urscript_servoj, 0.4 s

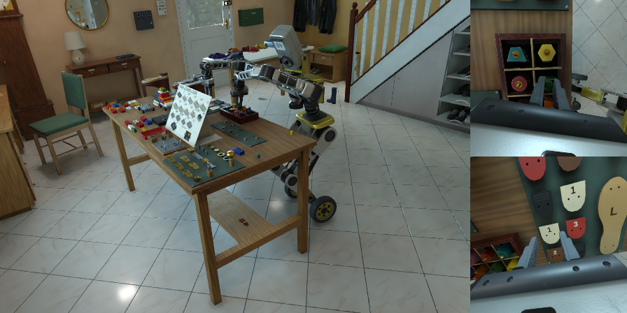R joints 116 55 -107 71 -77 99 4, 501 -400 921, -1 0 -100, 19 -98 0, 42. L joints 120 -16 -107 75 -50 59 -14, 351 -214 882, -2 -30 -95, -100 6 1, 17. Torso joints 254. Base. Camera 1158 1874 1609, -30 -84 -45, -92 37 -8
servoj([2.0178, 0.9533, -1.8753, 1.2335, -1.3476, 1.7211, 0.0627]) # right
rq_move(158) # right
servoj([2.0886, -0.2707, -1.8746, 1.3086, -0.8733, 1.0228, -0.2427]) # left
rq_move(216) # left
set_torso([0.254])
set_base([0.000, 0.000, 0.0000])

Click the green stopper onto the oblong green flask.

servoj([2.0168, 0.9532, -1.8756, 1.2339, -1.3479, 1.7198, 0.0630]) # right
servoj([2.0834, -0.2715, -1.8812, 1.3133, -0.8786, 1.0150, -0.2408]) # left
rq_move(255) # left
set_base([0.000, 0.000, -0.0002])
